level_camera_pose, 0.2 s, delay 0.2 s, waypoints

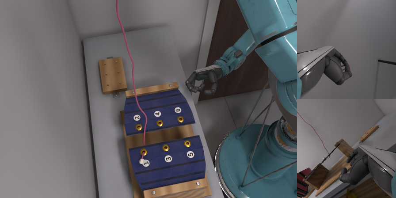R 153 860 539, -20 0 -98, -98 0 20, 12, tips 18 28 107, 17 66 108, 6 44 74. L -56 94 468, -53 -68 50, 69 -1 73, 0, tips 18 -39 107, 19 -49 108, 7 -45 63. Base. Camera 1674, -2 85 52, 100 3 0
R538715385480500402402500520012t500500500i500500500m500500500 L486524367447432550569499573000t500500500i500500500m500500500 B500500500

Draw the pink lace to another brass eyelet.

R538715385479501402402500521012 L482549365439443555568499574000t503484489i504515489m500500501 B501500500
